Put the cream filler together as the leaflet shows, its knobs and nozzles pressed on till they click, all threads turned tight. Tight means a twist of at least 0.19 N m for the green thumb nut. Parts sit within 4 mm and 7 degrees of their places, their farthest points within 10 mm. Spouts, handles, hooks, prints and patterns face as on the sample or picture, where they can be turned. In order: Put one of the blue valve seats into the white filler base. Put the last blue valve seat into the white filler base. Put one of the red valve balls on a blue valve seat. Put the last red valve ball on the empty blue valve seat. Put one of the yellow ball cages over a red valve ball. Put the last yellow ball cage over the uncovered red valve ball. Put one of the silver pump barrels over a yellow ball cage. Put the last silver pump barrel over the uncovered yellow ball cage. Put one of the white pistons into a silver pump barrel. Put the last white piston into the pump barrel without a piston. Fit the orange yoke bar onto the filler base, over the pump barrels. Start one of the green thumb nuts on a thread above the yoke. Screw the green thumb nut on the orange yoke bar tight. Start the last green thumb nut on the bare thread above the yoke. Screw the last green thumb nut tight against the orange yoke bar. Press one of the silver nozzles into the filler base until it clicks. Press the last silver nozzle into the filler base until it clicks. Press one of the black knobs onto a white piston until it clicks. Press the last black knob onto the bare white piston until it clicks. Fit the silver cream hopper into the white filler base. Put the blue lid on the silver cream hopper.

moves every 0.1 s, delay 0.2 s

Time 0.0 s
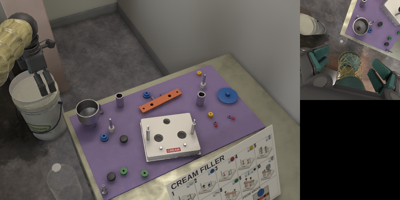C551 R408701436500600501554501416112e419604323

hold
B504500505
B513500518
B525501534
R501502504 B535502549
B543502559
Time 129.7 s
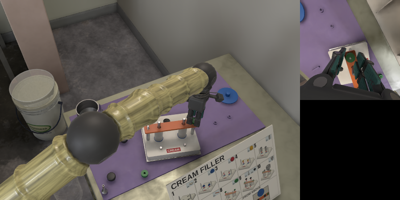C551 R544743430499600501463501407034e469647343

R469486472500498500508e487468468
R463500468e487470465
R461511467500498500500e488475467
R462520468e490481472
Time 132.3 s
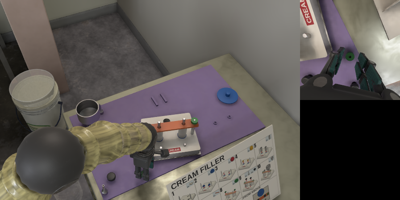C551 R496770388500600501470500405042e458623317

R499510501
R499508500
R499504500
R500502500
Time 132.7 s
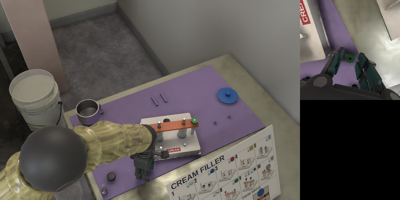C551 R496773388500600501470500405042e459624319

hold
hold
R499499500500499500460
R499499500500499500460
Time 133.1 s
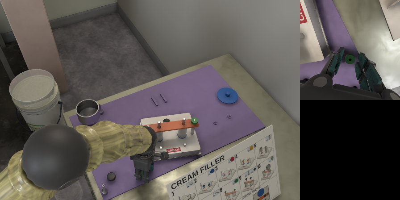C551 R496775388500600500470500405042e459625319

R500500500500500500462
hold
R500499501
R500494502
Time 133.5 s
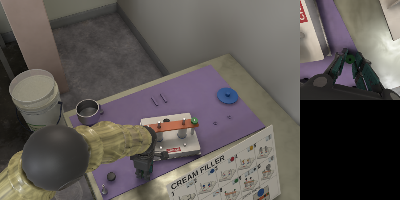C551 R496775388500600500471500404024e459625319

R500486504
R500475510500499500500e495492491
R501466517500498500500e494492492
R502461524500498500500e492491497
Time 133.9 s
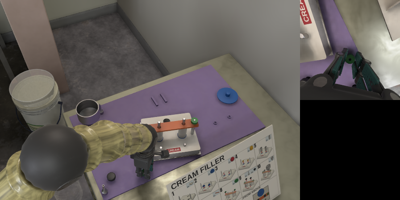C551 R496772389500600501471501404024e458624318

R502461528500498500500e491493501
R502462529500497500500e492494504
R503462529500497500500e493495505
R503463531500497500500
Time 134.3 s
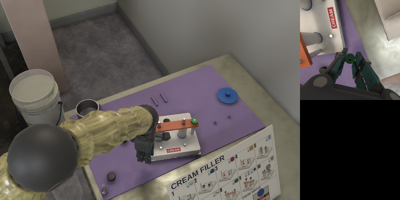C551 R497756399500600501474501404024e455620317

R502468533500497500500
R503479534500497500500
R503491533500497500500
R502501524501497500500
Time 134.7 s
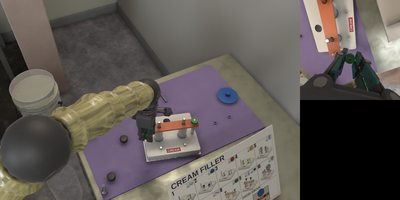C551 R498740412500600500478500402024e452618321

R501506514
R500506505
R500504501e504503501
R500502500e503502499
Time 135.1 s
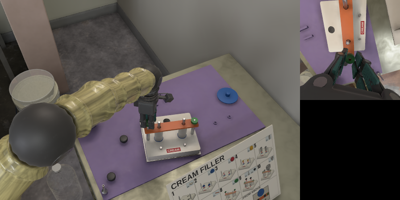C551 R499739422500600501482501402024e452621329

Re501501500
hold
hold
hold
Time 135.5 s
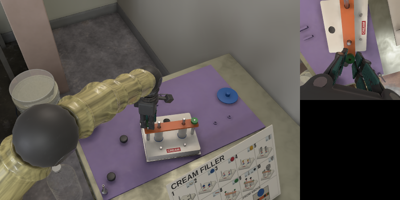C551 R499740423500600501482501402024e453622329

R499502500
R499504500
R499505500
R499506500
R499509500
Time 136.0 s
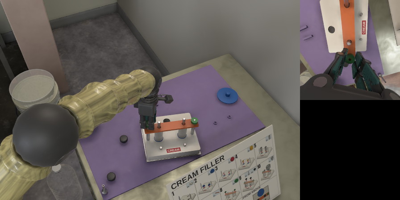C551 R499741423500600501482501402024e453622329

R499510500
R500507501
R500503500
hold
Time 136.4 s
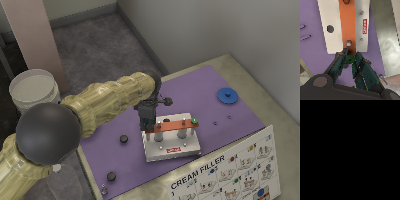C551 R499745423500600501482501402024e454623330

hold
R500500500500521500500e491495509
R500500500500541500500
R500500500500549500500e474488525
